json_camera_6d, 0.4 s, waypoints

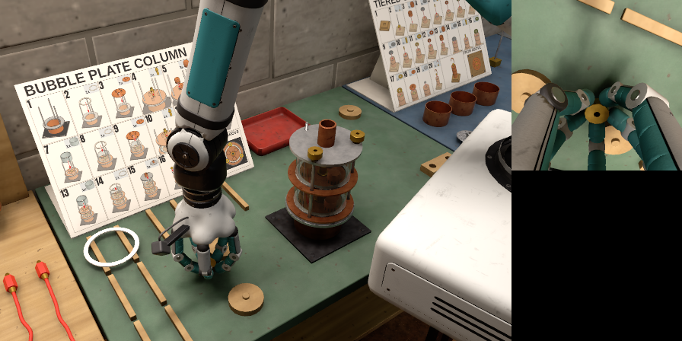R -81 159 855, 1 80 60, -1 -60 80, 20, tips 0 -18 147, 17 -6 146, 11 15 146, -11 15 147, -18 -6 146. Base. Camera 679, 0 -80 -60
{"arm": {"position": [-0.081, 0.159, 0.855], "rotation": [-1.000, 0.010, -0.004, -0.009, -0.600, 0.800], "gripper": 0.020, "thumb": [0.000, -0.018, 0.147], "index": [0.017, -0.006, 0.146], "middle": [0.011, 0.015, 0.146], "ring": [-0.011, 0.015, 0.147], "little": [-0.018, -0.006, 0.146]}, "base": [0.000, 0.000, 0.000]}

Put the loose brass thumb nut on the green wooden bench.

{"arm": {"position": [-0.081, 0.177, 0.868], "rotation": [-1.000, 0.006, -0.009, -0.011, -0.601, 0.799], "gripper": 0.006, "thumb": [0.000, -0.010, 0.143], "index": [0.009, -0.003, 0.142], "middle": [0.006, 0.009, 0.142], "ring": [-0.005, 0.007, 0.142], "little": [-0.009, -0.003, 0.142]}, "base": [0.000, 0.000, 0.000]}
